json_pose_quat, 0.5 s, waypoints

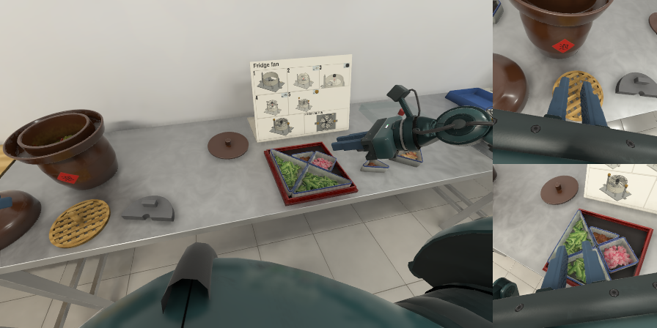R 423 -333 195, 64 46 -61, 58 -81 -1, 21. L 426 434 175, 72 -27 -64, -35 -94 0, 18. Base. Camera 108 -17 510, 68 -15 -72, -22 -98 0
{"right": {"position": [0.423, -0.333, 0.195], "rotation": [0.137, -0.855, -0.272, -0.420], "gripper": 0.021}, "left": {"position": [0.426, 0.434, 0.175], "rotation": [0.074, 0.892, -0.164, 0.415], "gripper": 0.018}, "base": [0.000, 0.000, 0.000]}

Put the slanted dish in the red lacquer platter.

{"right": {"position": [0.424, -0.333, 0.195], "rotation": [0.139, -0.853, -0.278, -0.419]}, "base": [0.021, 0.023, 0.000]}
